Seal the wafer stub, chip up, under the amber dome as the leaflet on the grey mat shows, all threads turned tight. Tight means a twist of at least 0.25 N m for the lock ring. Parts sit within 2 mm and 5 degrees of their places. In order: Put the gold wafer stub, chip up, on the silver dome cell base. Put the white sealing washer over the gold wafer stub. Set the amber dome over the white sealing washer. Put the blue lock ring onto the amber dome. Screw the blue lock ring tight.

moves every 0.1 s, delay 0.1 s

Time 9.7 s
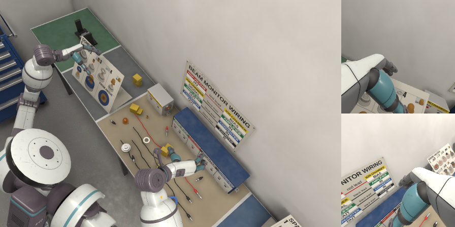C560 R534751349516565574597502478119t521486652i530630654m506630655e524780223 L411771486575564485473509404119t521513652i530370654m506370654e305838455

hold
R500499500 L500498500
R500495499e500495499 L500495500e498494499
R499490499e500491499 L499490499e497489498
R499486499e499486498 L499485499e497485498
R500483499e497481497 L500482499e497481498
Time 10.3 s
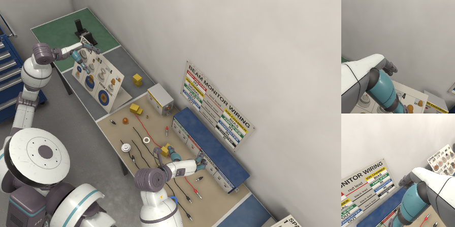C560 R534748349516565574597502478119t521486652i530630654m506630655e523778223 L411768486575564485473509404119t521514652i530370654m506370654e304836455

R500478500e496475495 L500478500e497478498
R500475500e494469494 L500475500e499476499
R500473500e492468493 L499474500e500475500
R499476500501500500500e494473494 L499476499501500500500e500478499
R499478500e496476495 L500478500e499478498
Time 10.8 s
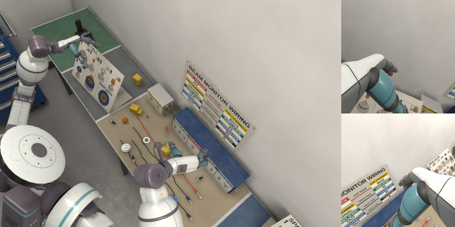C560 R534735349516565574597502478119t521486652i530630654m506630655e520763220 L411755486575564485473509404119t521513652i530370654m506370654e304823455

R500478500e497477497 L501478500e498478498
R500480499e498479497 L500480500e498480498
R500480499e497478497 L500480500e499480498
R500480500e497478497 L500480500e499480498
R500481500e497478497 L500481500e499481498
